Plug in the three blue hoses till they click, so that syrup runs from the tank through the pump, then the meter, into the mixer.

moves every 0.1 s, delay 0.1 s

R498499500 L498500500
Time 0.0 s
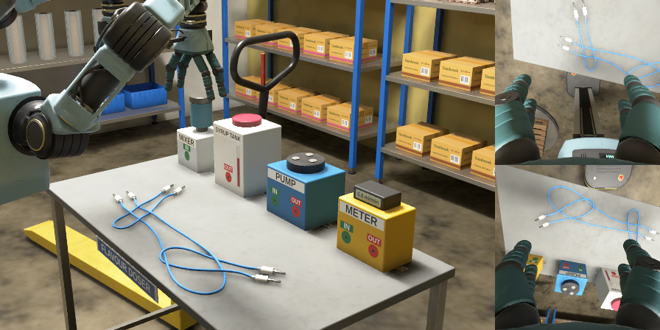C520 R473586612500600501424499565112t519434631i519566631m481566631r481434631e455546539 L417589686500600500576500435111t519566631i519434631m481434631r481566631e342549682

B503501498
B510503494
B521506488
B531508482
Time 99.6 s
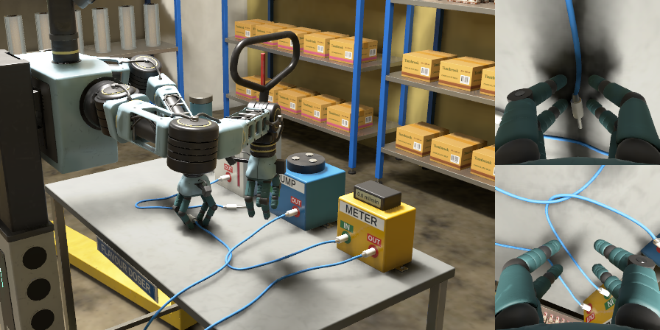C520 R511657610500600500532500595040t519472631i519528631m481528631r481471631e476596541 L467688658500600500412500453025t519521631i519479631m481479631r481520631e429602717

L499501500
Li500505500m500505500
Lt500495500i500504500m500505500r500495500
Li500504500m500505500r500495500
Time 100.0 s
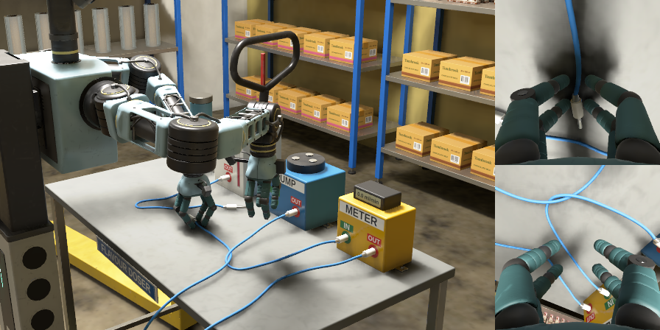C520 R511657610500600500532500595040t519472631i519528631m481528631r481471631e476596541 L467687658500600500412500453017t519516631i519483631m481483631r481516631e429602717

Lt500495500i500504500m500505500
Lt500495500i500504500m500500499r500501500
Lt500495500i500504500m500500499r500501500
Lt500495500i500504500
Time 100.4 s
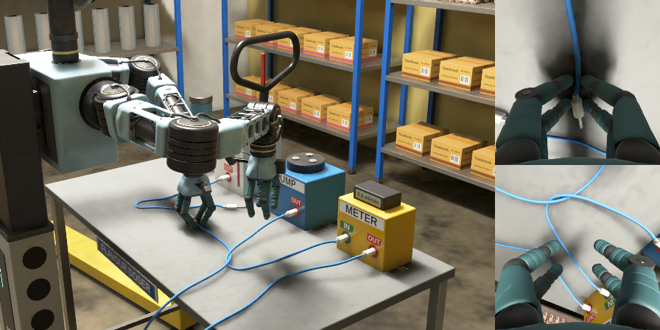C520 R511657610500600500532500595040t519472631i519528631m481528631r481471631e476596541 L467687658500600501412500453007t519511631i519488631m481484631r481514631e429602716

Lt500495500i500504500
L499502501t500495500i500505500m500500501
Lt500494500i500506500
Lt500493499i500501499
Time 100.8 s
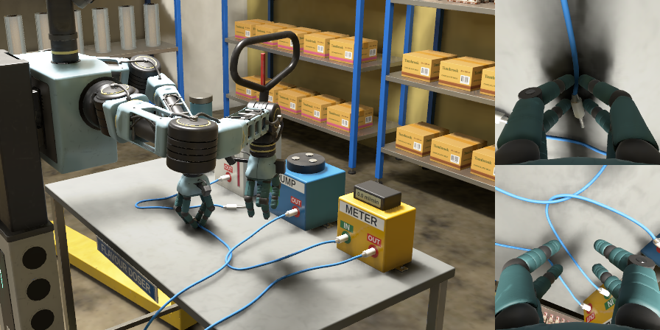C520 R511657610500600500532500595040t519472631i519528631m481528631r481471631e476596541 L467687658500600500412500453003t519508632i519489632m481484631r481515631e429602717

Lt500489495i500515493m500514495r500486495
Lt500473483i500538474m500537477r500463477
Lt500463469i500551450m500549455r500451455
L500502501t500460464i500552442m500551448r500451448
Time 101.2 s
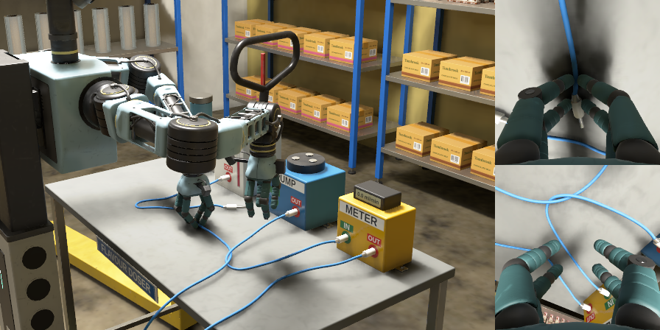C520 R511657610500600500532500595040t519472631i519528631m481528631r481471631e476596541 L467687658500600500412500453002t519507632i519488632m481486631r481512630e428602717

L499497501i500552442m500550448
L499490502
L497479506500503499500
L493468512500507499500t500460465
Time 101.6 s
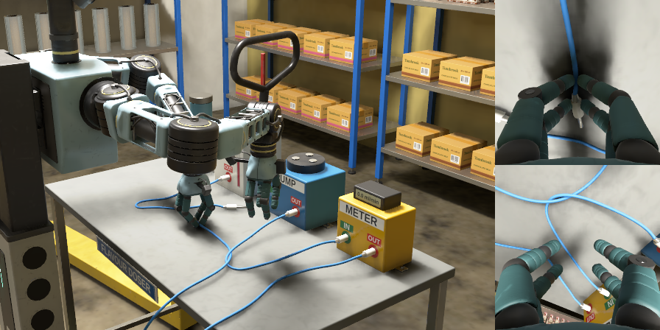C520 R511657610500600500532500595040t519472631i519528631m481528631r481471631e476596541 L467686658500600500412500453002t519507631i519489631m481487631r481511630e429601717

L486461524500514500500
L479458537500521500500
L474457549501527501500e472468546
L469459557501531501500e462468552
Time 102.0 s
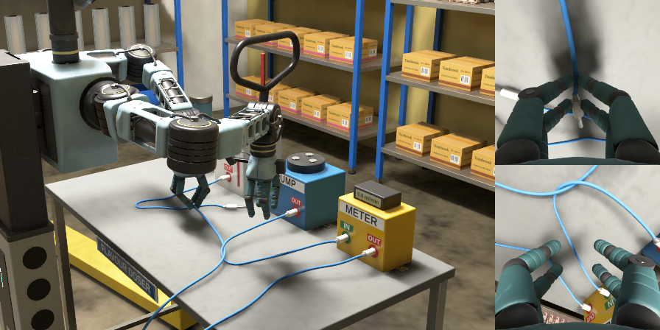C520 R511657610500600500532500595040t519472631i519528631m481528631r481471631e476596541 L463675665501600500406501467002t519507631i519489631m481487631r481511630e425595725

L467463561501533501500e454471553
L465469564501534501500e447477552
L463478567501535501500e441484549
L462486569501535501500e435490546
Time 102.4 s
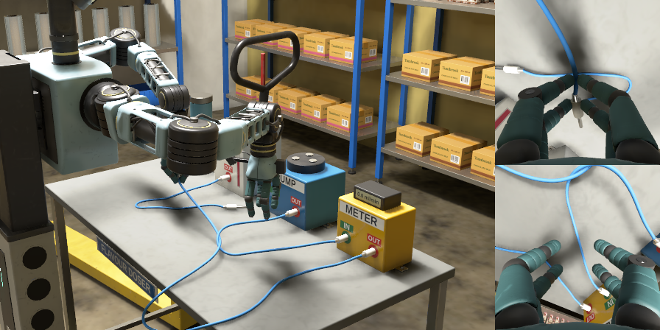C520 R511657610500600500532500595040t519472631i519528631m481528631r481471631e476596541 L454665681501600500400501496002t519507631i519489631m481487631r481511630e412586741

L461493570501535501500e431496541
L461497571501535500500e427500534
L460500572501535500500e422503528
L460503572501535500500
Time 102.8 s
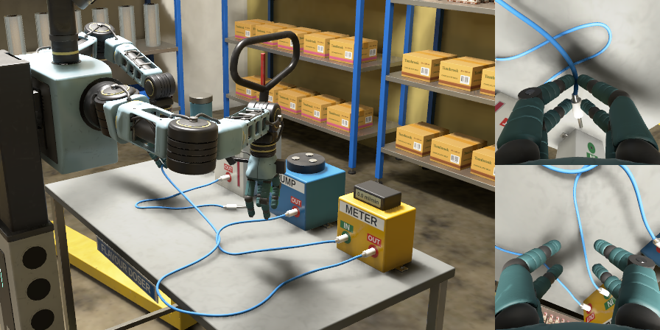C520 R511657610500600500532500595040t519472631i519528631m481528631r481471631e476596541 L443661702501600501405501533001t519507631i519489631m481487631r481511630e391583754

L460506572502535500500
L461508571502535501500
L464511569502533501500
L468514565501531501500
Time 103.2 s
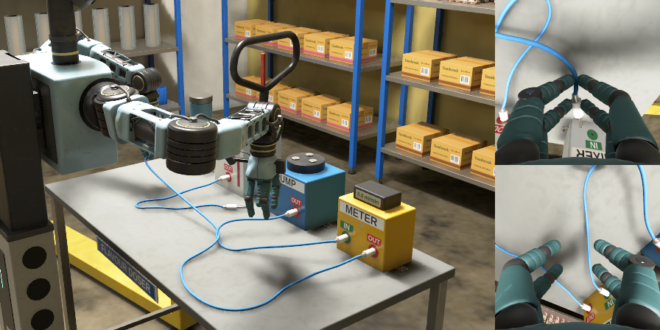C520 R511657610500600500532500595040t519472631i519528631m481528631r481471631e476596541 L431662724503600501424502565001t519507631i519489631m481487631r481511630e365586759

L480520557501525500500
L492524546501518500500
L506528535e507503502
Re501500501 L515529526e522500503
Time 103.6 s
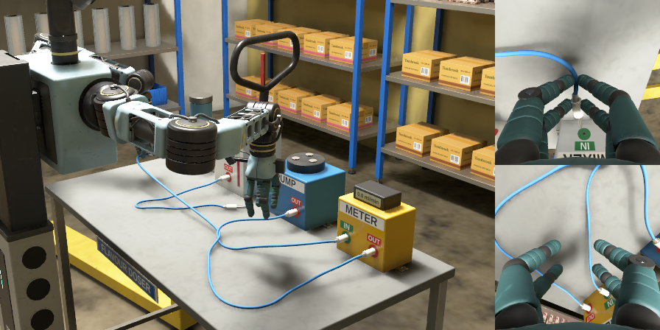C520 R511657610500600500532500595040t519472631i519528631m481528631r481471631e476596541 L424669744503600500447501585001t519507631i519489631m481487631r481511630e350591758

L516525518501502500500
L514519512
L508511506
hold
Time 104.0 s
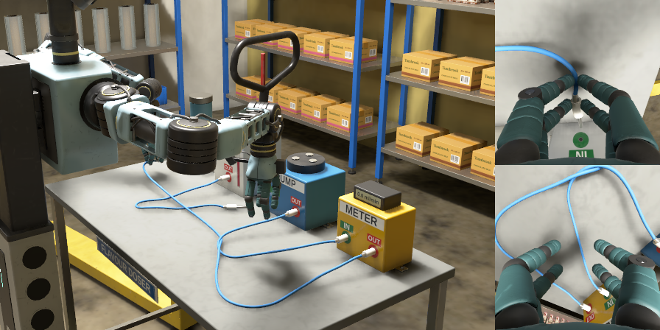C520 R511657610500600500532500595040t519472631i519528631m481528631r481471631e476596541 L428676750502600501449501586001t519507631i519489631m481487631r481511630e357591759

hold
hold
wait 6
L502500501500501500500
L506500504500502500500
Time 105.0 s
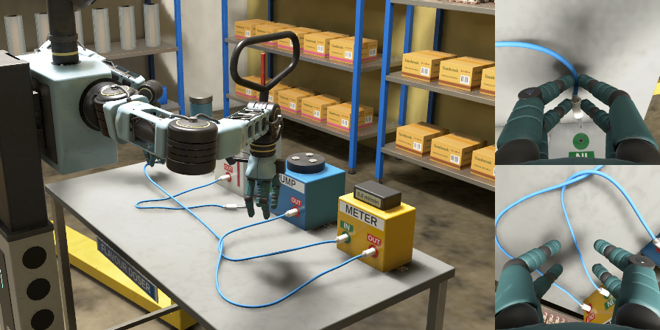C520 R511657610500600500532500595040t519472631i519528631m481528631r481471631e476596541 L429677750503600501449500586001t519507631i519489631m481487631r481511630e358592760

L512501509500504500500
L517501513500505500500
L519501515
L520501514501504500500
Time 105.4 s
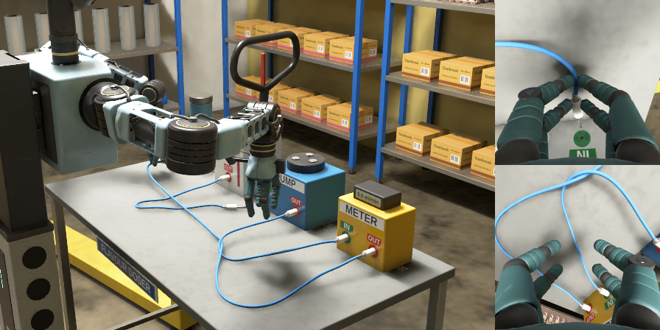C520 R511657610500600500532500595040t519472631i519528631m481528631r481471631e476596541 L432678752502600501451500587001t519507631i519489631m481487631r481511630e361592760

L518500513
L516500512
L512499509
L509499507
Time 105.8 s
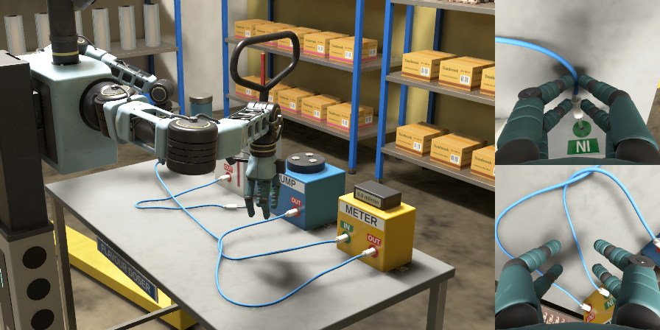C520 R511657610500600500532500595040t519472631i519528631m481528631r481471631e476596541 L437678756502600501454500589001t519507631i519489631m481487631r481511630e367592760

hold
hold
hold
hold
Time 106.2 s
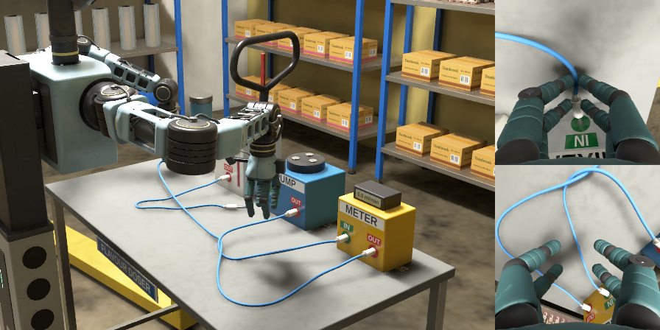C520 R511657610500600500532500595040t519472631i519528631m481528631r481471631e476596541 L440678758502600501454500589001t519507631i519489631m481487631r481511630e369592760

hold
L502499501
L503499503
L506499505
L509499507
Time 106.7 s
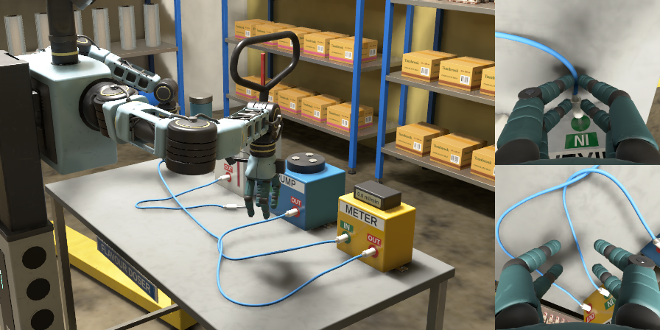C520 R511657610500600500532500595040t519472631i519528631m481528631r481471631e476596541 L440678759502600501454500589001t519507631i519489631m481487631r481511630e369592760

L512499508
L513499509
L513498509
L515498510
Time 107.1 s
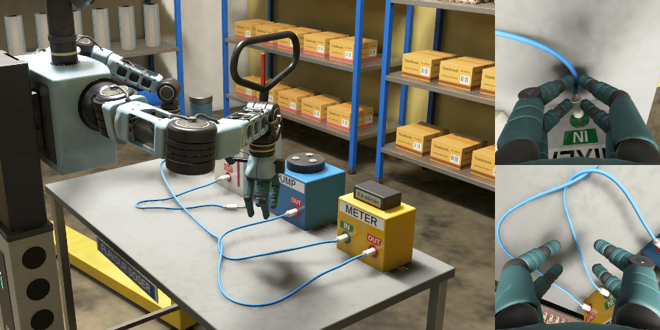C520 R511657610500600500532500595040t519472631i519528631m481528631r481471631e476596541 L442678760501600501454500589001t519507631i519489631m481487631r481511630e372593760

L515499511
L514500510e511496498
L510500507e507498499
L508499505e505497499
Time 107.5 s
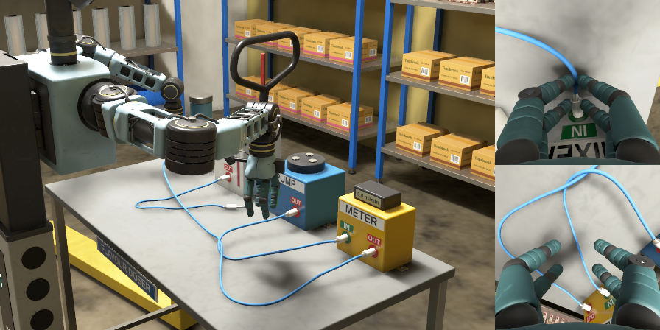C520 R510657610500600500532500595040t519472631i519528631m481528631r481471631e476596541 L444678762501600501455500589001t519507631i519489631m481487631r481511630e374593759

L506499504
L503499502
L500499500
L498499498
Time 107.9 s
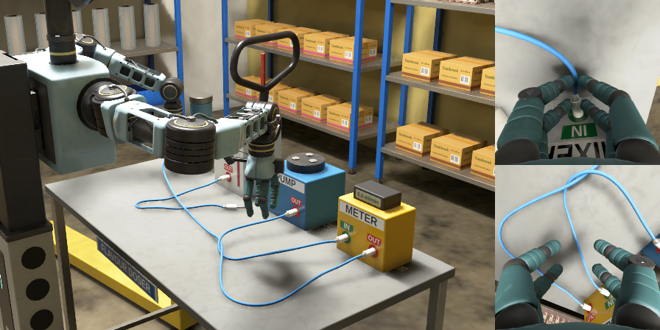C520 R510657610500600500532500595040t519472631i519528631m481528631r481471631e476596541 L444678762501600501455500589001t519507631i519489631m481487631r481511630e375592759

L498499498
L498499498
hold
hold
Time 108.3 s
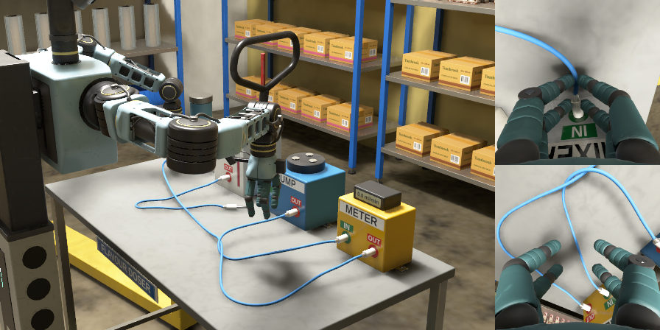C520 R511657610500600500532500595040t519472631i519528631m481528631r481471631e476596541 L444678761502600501454500589001t519507631i519489631m481487631r481511630e373592760

hold
R496501507500499500500 Lt500465473i500549454m500547458r500455459
R493502517500498500500 L498498498t500495498i500522490m500519493r500483494
R487505533500496500500 L497493497t500541504i500470505m500467505r500535506
R482508548500495500500 L495487496t500558499i500445499m500448500r500554500
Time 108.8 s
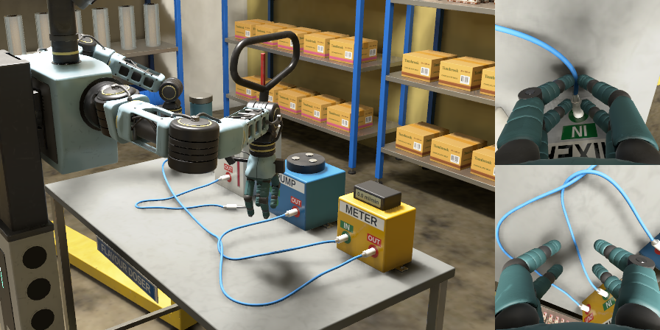C520 R511657611500600500532500595040t519472631i519528631m481528631r481471631e477596542 L444678761502600502454500589002t519507632i519489631m481487631r481511630e373592760

R478510560500493500500 L490477494500504500500t500558495i500436495m500442496r500560495
R475511568501492500500e544492553 L483467491499509500500t500528494i500462494m500467494r500534494e489495500
R474512571501492500500 L471459487499519501500t500508498i500487496m500488496r500512496e466487500
R473512572501492500500 L460453485499529501500t500499501
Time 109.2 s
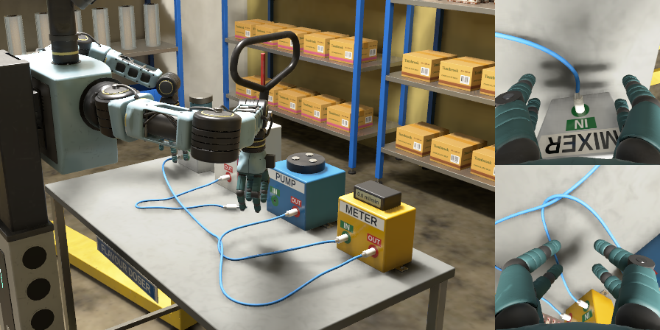C520 R504660628500600499525501597040t519472631i519528631m481528631r481471631e488595554 L442672760502600502457500590111t519567631i519434631m481435632r481566631e369590760

R472512572501492500500 L448449489500539501500m500501500r500499500
R472512572501492500500 L440448495500545501500
R472512573501491500500 L435448503500549502500
R473512573501491500500 L434449508500550502500
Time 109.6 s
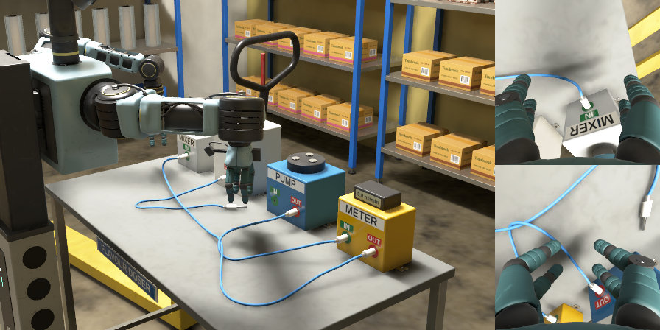C520 R496664650500600499517501599040t519472631i519528631m481528631r481471631e499593575 L429657756502600501491499600111t519566631i519434631m481434631r481567631e352588758

R473512572501491500500 L435451510500549503500
R475511567501492500500 L438454510500546503500
R479509555502494500500 L448461508500538503500
R485507541502495500500 L461471506500529502500
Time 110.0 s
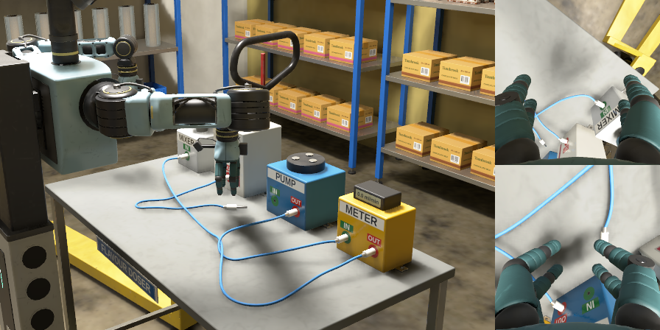C520 R488668672500600499508501600040t519472631i519528631m481528631r481471631e502595599 L409642759502600501541499591111t519566631i519434631m481434631r481567631e332594752

R491504524 L476482503500518502500
R496502512
L495495499
hold
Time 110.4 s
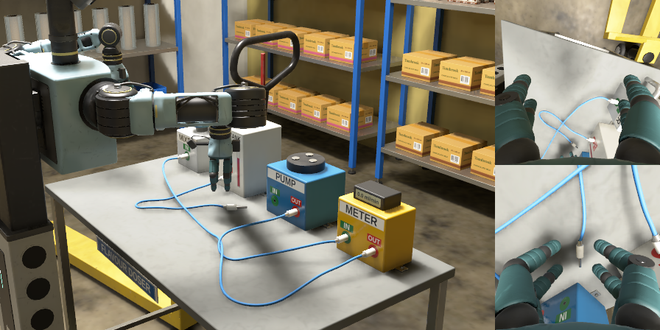C520 R483670682500600500504500600040t519472631i519528631m481528631r481471631e501597609 L399635761501600500562499578111t519566631i519434631m481434631r481567631e326598747

R500499499
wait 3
R500500498
R501500497 L500499498
Re500495501
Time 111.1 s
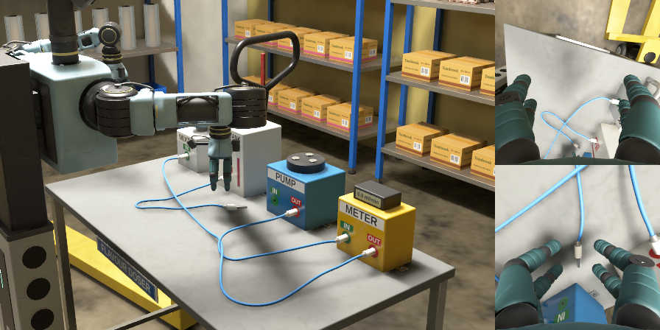C520 R483670683500600500503500600040t519472631i519528631m481528631r481471631e501597610 L399635761500600500563500577111t519566631i519434631m481434631r481567631e325597747

hold
hold
hold
hold
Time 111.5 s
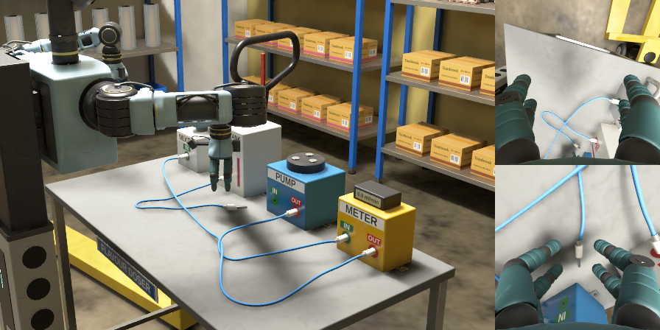C520 R484670682500600500503500600040t519472631i519528631m481528631r481471631e501596610 L399634760500600500563500577111t519566631i519434631m481434631r481567631e326597747

R500504499500502500500t500503500i500497500m500497500r500503500
R500510500500504500500t500505500i500495500m500495500r500505500 L500499498
R500521501500507500500r500505500
R500529502500509500500t500505500i500495500m500495500r500505500
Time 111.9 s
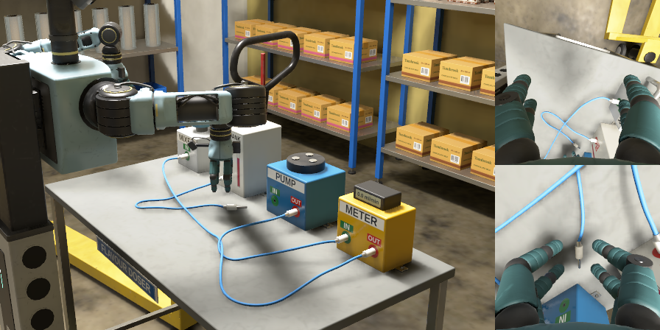C520 R484671683500600500505500600036t519474631i519526631m481526631r481473631e501596610 L399634760500600500563500577111t519566631i519434631m481434631r481567631e326597747

R500534502500510500500t500504499i500493498m500493498r500507498
R500533501500509499500t500518493i500473489m500473489r500527489
R500529500t500507498i500490497m500489497r500511497
R499524499t500496502i500506502m500506502r500494502
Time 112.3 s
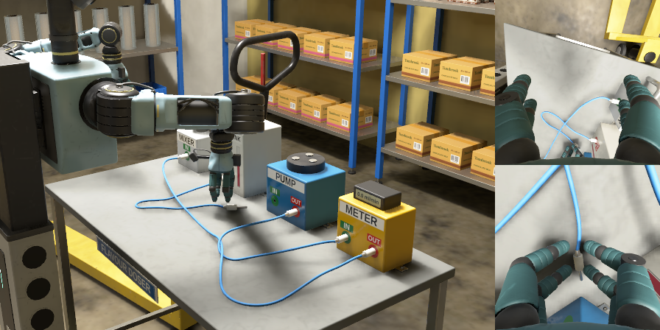C520 R484681684500600499516501599006t519487628i519510627m481510627r481490627e500601612 L399634760500600500563500577111t519566631i519434631m481434631r481567631e326597748

R499517499
R500512499
R500507499
Ri500502501m500502501
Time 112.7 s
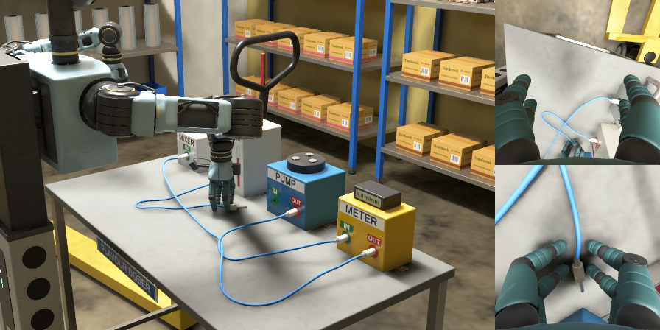C520 R484687684500600500517500599024t519479631i519520630m481520630r481480630e499605614 L399634760500600500563500577111t519566631i519434631m481434631r481567631e326597747

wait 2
Rt500504500i500496500m500495500r500504500
R500502499
Rt500505500i500496500m500495500
Rt500505500i500496500m500495500r500504500
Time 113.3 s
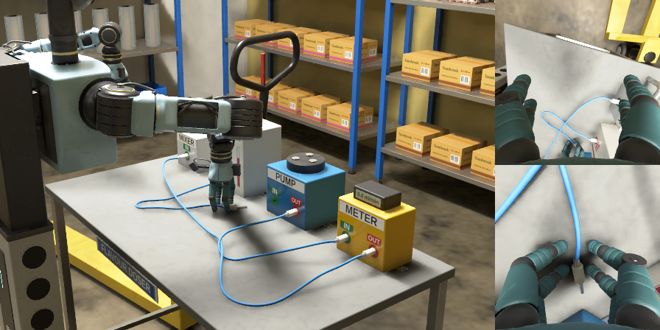C520 R484687684500600500517500599023t519481631i519520631m481519631r481480631e499605614 L399634760500600500563500577111t519566631i519434631m481434631r481567631e326597748

Ri500496500m500495500
Rt500505500i500496500m500495500r500504500
Rt500504500i500496500m500498500r500504500
Rt500504500i500496500m500501500r500499500
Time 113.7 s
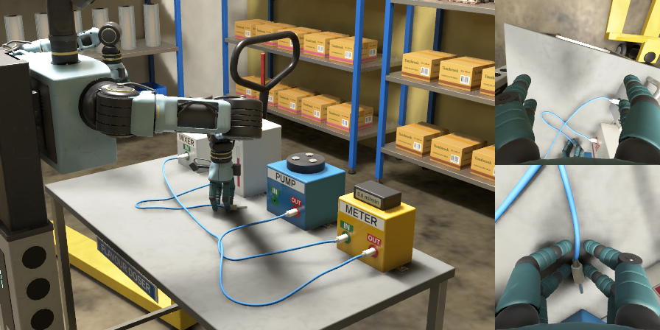C520 R484687684500600500517500599012t519486631i519515631m481514631r481484631e499605614 L399634760500600500563500577111t519566631i519434631m481434631r481567631e326597748

Rt500504500i500496500m500501500
Rt500504500i500496500
Rt500504500i500496500
Rt500505500i500495500
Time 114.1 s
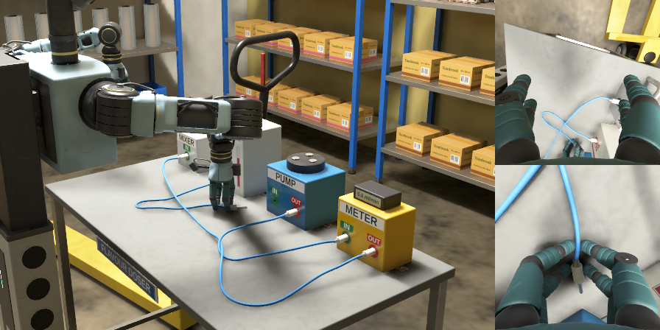C520 R484687684500600500517500599004t519490631i519511631m481515631r481483631e499605614 L399634760500600500563500577111t519566631i519434631m481434631r481567631e326597748

Rt500505500
Rt500506500i500500499
Rt500510495i500486494m500487495r500512496
Rt500525484i500463475m500464478r500535479
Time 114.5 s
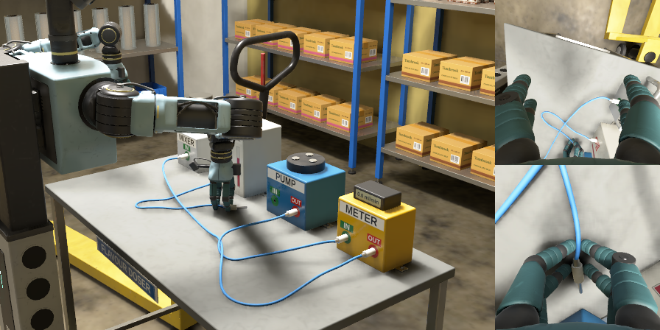C520 R484687684500600500517500599003t519492632i519511632m481515631r481483631e499605614 L399634760500600500563500577111t519566631i519434631m481434631r481567631e326597748

Rt500536470i500450451m500452456r500548458
Rt500539466i500449444m500451449r500549451
R499500499
R499495499
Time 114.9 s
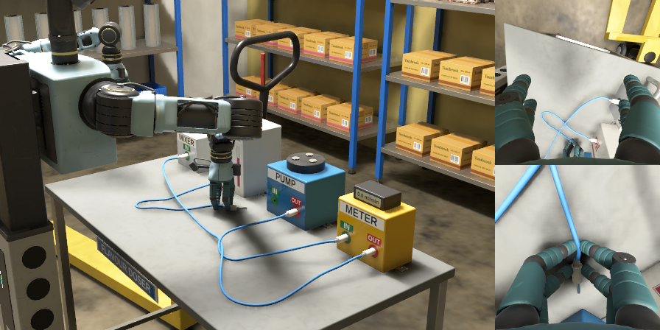C520 R484687684500600500517500599000t519493631i519509631m481511630r481487629e499605614 L399634760500600500563500577111t519566631i519434631m481434631r481567631e326597748

R500485497500499501500
R501473493500496500500
R503462484500489500500
R507457471500480499500e508474467
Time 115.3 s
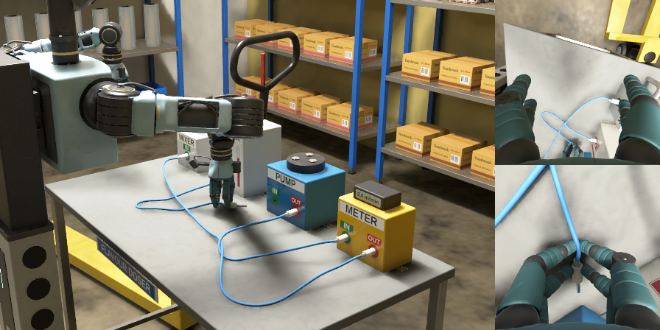C520 R484684683500600500516500599000t519493631i519509631m481511630r481488629e500604613 L399635761500600500563500577111t519566631i519434631m481434631r481567631e326597748

R510460457500471499500e508474454
R513468445500464499500e505479442
R516481439500461499500e500486437
R517494438500462499500e496494436
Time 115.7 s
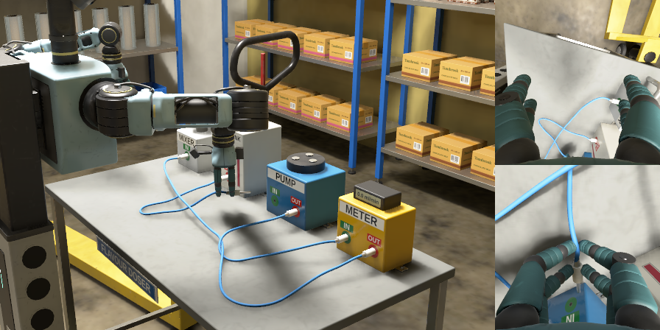C520 R486673675502600501496500600000t519493631i519509631m481511630r481488629e502596600 L399634760500600500563500577111t519566631i519434631m481434631r481567631e326597748

R519507448499467499500e494499449
R520517465499476499500e495504468
R519520482499485500500e498505488
R516519495499492500500
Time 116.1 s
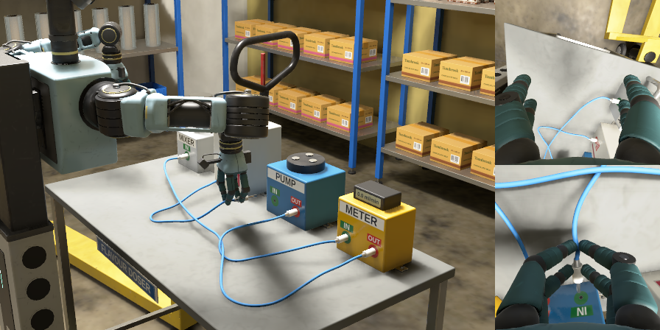C520 R492671658502600502458499591000t519493631i519509631m481511630r481488629e501595583 L399634760500600500563500577111t519566631i519434631m481434631r481567631e326597747

R511514500
R506508501
hold
hold
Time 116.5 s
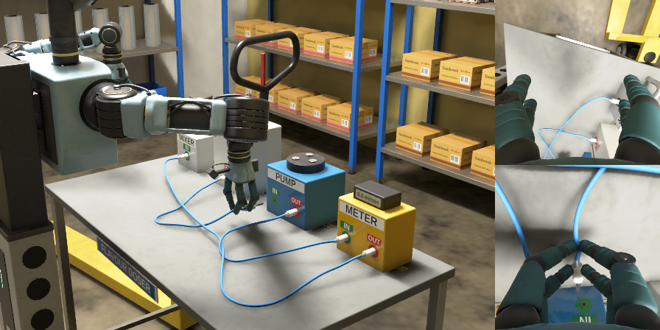C520 R497677656502600501449500586000t519493631i519509631m481511630r481488629e501596583 L399634760500600500563500577111t519566631i519434631m481434631r481567631e326598748

hold
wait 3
R499499500
hold
hold
